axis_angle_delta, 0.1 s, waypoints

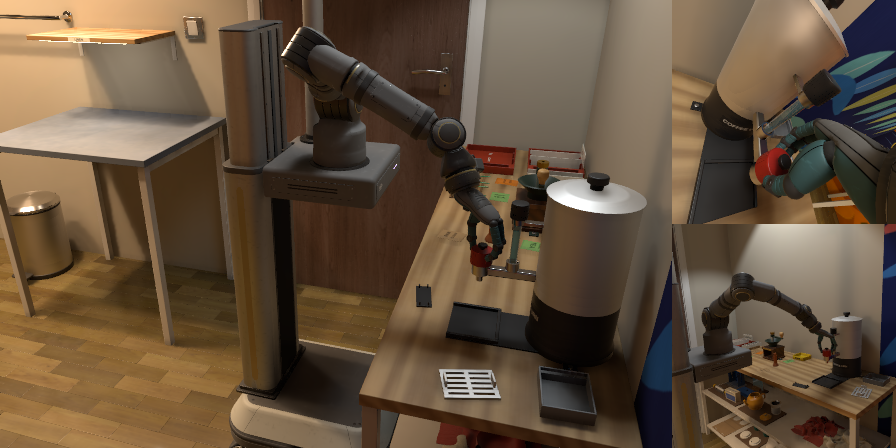R 441 -332 165, 0 0 -100, 75 -66 0, 32, tips 13 17 104, 20 61 105, 5 62 105. Base. Camera 485 -1323 661, -28 86 -42, 95 31 -1

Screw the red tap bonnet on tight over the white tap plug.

position: 0.0 0.0 0.0; rotation: 0.00 0.00 -1.00 20.3; gripper: 1.7; thumb: 0.2 2.4 -0.7; index: -0.1 -1.3 -0.3; middle: 0.0 -1.3 -0.4
base: 0.0 0.0 0.0
